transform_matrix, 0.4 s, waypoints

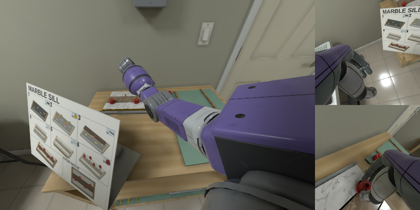R 588 -460 56, 0 0 -100, -40 -92 0, 19, tips 14 29 124, 24 63 125, 6 63 125, -10 43 56. L 558 292 435, -37 20 -91, -79 44 42, 30, tips 15 -24 125, 23 -69 125, 6 -69 125, -10 -40 66. Base. Head -49 41. Camera 155 -63 459, 50 -56 -66, -75 -66 0
right matrix: 0.916 -0.402 -0.002 0.588 -0.402 -0.916 -0.003 -0.460 -0.001 0.003 -1.000 0.056; gripper: 0.019; thumb: 0.014 0.029 0.124; index: 0.024 0.063 0.125; middle: 0.006 0.063 0.125; ring: -0.010 0.043 0.056
left matrix: -0.486 -0.793 -0.367 0.558 -0.874 0.441 0.204 0.292 0.000 0.420 -0.907 0.435; gripper: 0.030; thumb: 0.015 -0.024 0.125; index: 0.023 -0.069 0.125; middle: 0.006 -0.069 0.125; ring: -0.010 -0.040 0.066
base: 0.000 0.000 0.000
head: -0.847 0.721

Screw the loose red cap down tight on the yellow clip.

right matrix: 0.944 0.329 -0.006 0.588 0.329 -0.944 0.002 -0.460 -0.005 -0.004 -1.000 0.056; gripper: 0.031; thumb: 0.014 0.021 0.124; index: 0.024 0.071 0.125; middle: 0.006 0.071 0.125; ring: -0.010 0.041 0.059
left matrix: -0.486 -0.793 -0.367 0.558 -0.874 0.441 0.204 0.292 0.000 0.420 -0.908 0.435; middle: 0.006 -0.069 0.126
head: -0.845 0.721
